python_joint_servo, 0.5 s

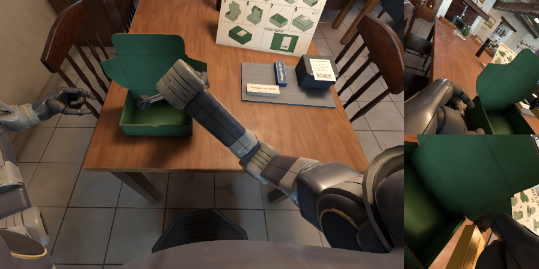R joints -9 38 -36 105 -16 -115 26, 469 -56 885, 2 -30 -95, 100 2 2, 80, tips 15 -1 125, 23 95 125, 6 94 125, -10 43 56, -22 42 51. L joints 58 42 -39 60 101 -88 -5, 525 282 874, -15 -94 -31, -99 16 0, 24, tips 15 -20 124, 15 -73 125, 7 -44 74, -10 -40 66, -22 -39 60. Torso joints 494. Base. Head -9 60. Camera 100 -9 1337, 49 -8 -87, -16 -99 0
right.servo_j([-0.150, 0.666, -0.631, 1.830, -0.285, -2.013, 0.446])
right.gripper.move(0.080)
right.move_thumb(0.015, -0.001, 0.125)
right.move_index(0.023, 0.095, 0.125)
right.move_middle(0.006, 0.094, 0.125)
right.move_ring(-0.010, 0.043, 0.056)
right.move_little(-0.022, 0.042, 0.051)
left.servo_j([1.017, 0.740, -0.676, 1.049, 1.754, -1.528, -0.092])
left.gripper.move(0.024)
left.move_thumb(0.015, -0.020, 0.124)
left.move_index(0.015, -0.073, 0.125)
left.move_middle(0.007, -0.044, 0.074)
left.move_ring(-0.010, -0.040, 0.066)
left.move_little(-0.022, -0.039, 0.060)
torso.move(0.494)
base.move(0.000, 0.000, 0.000)
head.move(-0.160, 1.052)

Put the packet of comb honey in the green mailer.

right.servo_j([-0.618, 0.799, -0.284, 1.320, -0.661, -1.986, 0.489])
right.gripper.move(0.066)
right.move_thumb(0.015, 0.015, 0.125)
right.move_index(0.023, 0.086, 0.126)
right.move_middle(0.006, 0.087, 0.125)
right.move_little(-0.021, 0.041, 0.052)
left.servo_j([1.018, 0.739, -0.676, 1.055, 1.753, -1.527, -0.088])
left.move_little(-0.021, -0.039, 0.059)
